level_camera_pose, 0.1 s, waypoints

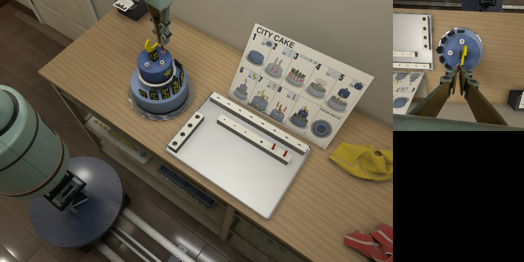R -133 769 773, 0 100 0, -74 0 67, 7. Base. Camera 1044, -2 88 47, 100 3 0
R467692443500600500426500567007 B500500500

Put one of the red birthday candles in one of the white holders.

R467692443500600500426500567017
